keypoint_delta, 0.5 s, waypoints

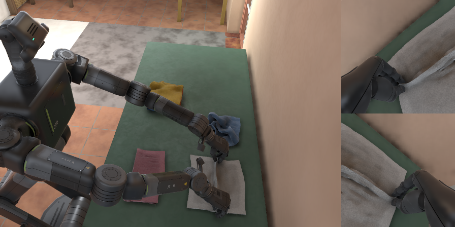R 205 1060 599, 0 100 0, 99 0 -12, 0, tips 15 39 125, 22 53 126, 7 52 126, -12 47 122, -28 49 109. L 235 1061 836, 0 100 0, -99 0 13, 0, tips 15 -38 124, 21 -52 126, 3 -50 125, -13 -46 122, -28 -49 109. Base. Camera 1878, 1 68 73, 100 -2 0

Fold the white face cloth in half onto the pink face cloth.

R497472500497500500497500500t507547470i497471485m498486492r500501500l500501500 L496471502499501501499501502t507456472i497526486m502511494r500499500l500500500 B500500500
